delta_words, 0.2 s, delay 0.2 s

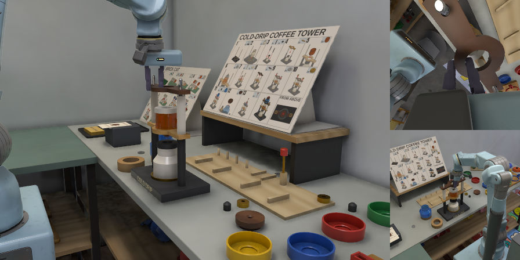R -111 78 888, -2 99 15, 100 0 9, 19. Camera 1146, 0 21 98, 100 0 0

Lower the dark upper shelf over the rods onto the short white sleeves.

R down 5 tipaway 0 close 10
